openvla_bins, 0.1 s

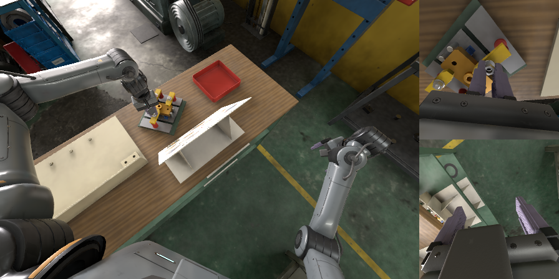R 475 79 667, 0 36 93, 36 87 -34, 94. L -275 -131 770, 0 36 93, -92 36 -14, 16. Base. Camera 776, 0 -36 -93

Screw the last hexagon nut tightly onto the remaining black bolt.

128 128 128 128 128 128 255 128 128 130 128 128 128 1 128 128 128
